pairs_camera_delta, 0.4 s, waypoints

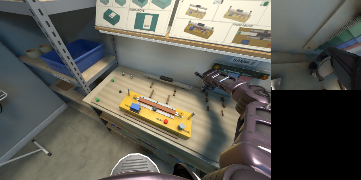R 512 -4 677, 0 66 75, 91 -30 27, 11, tips 13 22 104, 13 54 105, 6 37 57, -8 34 51, -17 33 47. Base. Camera 545, 0 -66 -75

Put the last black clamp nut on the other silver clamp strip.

position x=+0 y=-16 z=-19 rotation rx=+0.0 ry=+0.0 rz=-0.7 grip=-11 thumb thumb_x=+0 thumb_y=+10 thumb_z=-2 index index_x=+2 index_y=-10 index_z=-3 middle middle_x=+0 middle_y=+0 middle_z=-3 ring ring_x=+0 ring_y=+0 ring_z=-2 little little_x=+0 little_y=+0 little_z=-2 | base forward=+0 left=+0 turn_left=+0.0
